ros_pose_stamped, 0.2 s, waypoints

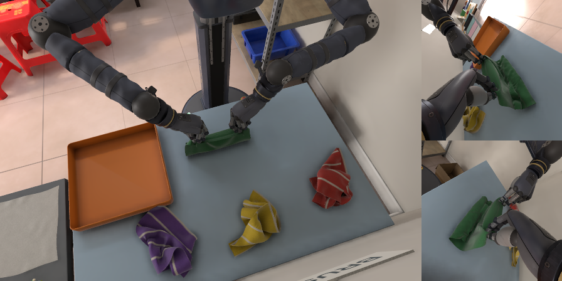R 449 -234 122, 26 1 -97, -1 100 0, 0, tips 13 48 124, 24 58 126, 6 61 125, -10 43 56, -22 42 51. L 451 -63 121, 25 0 -97, -1 100 0, 0, tips 15 -48 124, 24 -59 126, 6 -60 125, -10 -43 56, -22 -42 51. Base. Camera 829 -262 847, -44 10 -89, 28 96 -3
right_pose: {position: {x: 0.4490, y: -0.2336, z: 0.1218}, orientation: {x: -0.006, y: 0.992, z: 0.003, w: 0.129}}
right_gripper: {position: 0.0000}
right_thumb: {thumb_x: 0.0134, thumb_y: 0.0485, thumb_z: 0.1237}
right_index: {index_x: 0.0239, index_y: 0.0577, index_z: 0.1257}
right_middle: {middle_x: 0.0056, middle_y: 0.0613, middle_z: 0.1247}
right_ring: {ring_x: -0.0101, ring_y: 0.0426, ring_z: 0.0561}
right_little: {little_x: -0.0220, little_y: 0.0417, little_z: 0.0510}
left_pose: {position: {x: 0.4506, y: -0.0628, z: 0.1207}, orientation: {x: -0.005, y: 0.992, z: -0.001, w: 0.128}}
left_gripper: {position: 0.0000}
left_thumb: {thumb_x: 0.0147, thumb_y: -0.0479, thumb_z: 0.1238}
left_index: {index_x: 0.0237, index_y: -0.0589, index_z: 0.1255}
left_middle: {middle_x: 0.0061, middle_y: -0.0601, middle_z: 0.1252}
left_ring: {ring_x: -0.0102, ring_y: -0.0428, ring_z: 0.0556}
left_little: {little_x: -0.0220, little_y: -0.0419, little_z: 0.0508}
base: {forward: 0.0000, left: 0.0000, turn_left: 0.000}

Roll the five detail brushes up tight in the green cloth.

right_pose: {position: {x: 0.4462, y: -0.2367, z: 0.1197}, orientation: {x: -0.007, y: 0.990, z: -0.002, w: 0.137}}
right_thumb: {thumb_x: 0.0166, thumb_y: 0.0602, thumb_z: 0.1192}
right_index: {index_x: 0.0219, index_y: 0.0488, index_z: 0.1226}
right_middle: {middle_x: 0.0056, middle_y: 0.0547, middle_z: 0.1221}
right_ring: {ring_x: -0.0102, ring_y: 0.0428, ring_z: 0.0560}
right_little: {little_x: -0.0216, little_y: 0.0418, little_z: 0.0511}
left_pose: {position: {x: 0.4482, y: -0.0617, z: 0.1187}, orientation: {x: -0.004, y: 0.990, z: 0.002, w: 0.141}}
left_thumb: {thumb_x: 0.0167, thumb_y: -0.0608, thumb_z: 0.1187}
left_index: {index_x: 0.0228, index_y: -0.0509, index_z: 0.1225}
left_middle: {middle_x: 0.0058, middle_y: -0.0530, middle_z: 0.1224}
left_ring: {ring_x: -0.0107, ring_y: -0.0422, ring_z: 0.0560}
left_little: {little_x: -0.0213, little_y: -0.0411, little_z: 0.0515}
